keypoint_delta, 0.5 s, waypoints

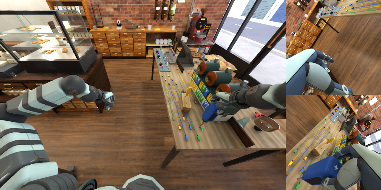R 338 367 281, 1 100 0, 17 0 99, 36, tips 6 11 103, 19 59 104, 6 60 104, -8 32 49. L -191 453 372, 0 100 -1, -17 -1 -99, 49, tips 13 2 105, 13 -81 106, 5 -37 62, -9 -34 55. Base. Head 10 45. Camera 1564, 0 71 71, 100 0 0

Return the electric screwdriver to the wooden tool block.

R500499499503499515498499485t505531491i500486496m499485495r500500500 L500499499499501496501501505t500500500i500500500m500500499r500500500 B522577471
